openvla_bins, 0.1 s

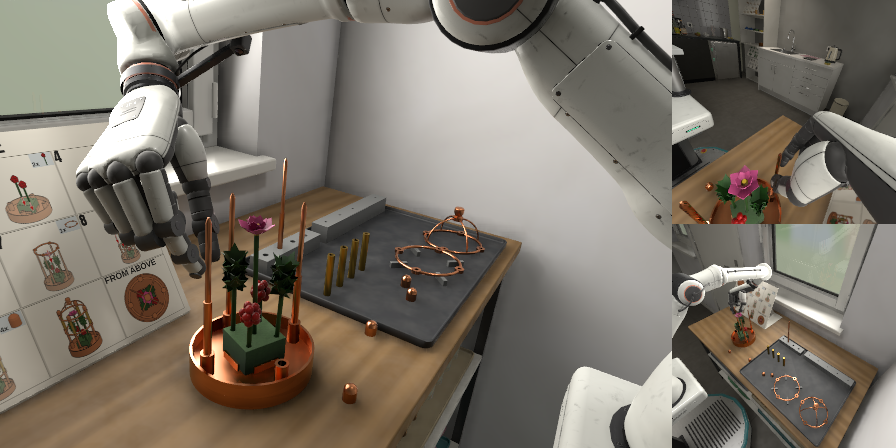R -150 32 524, 33 91 25, -17 32 -93, 6, tips 21 47 176, 22 86 179, 9 62 102, -14 58 88, -31 55 82. Base. Camera 412, 11 -93 -36

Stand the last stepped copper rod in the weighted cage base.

122 127 129 128 128 128 10 128 128 128 128 128 128 128 128 128 128 128 129 129 127 129 128 128 128
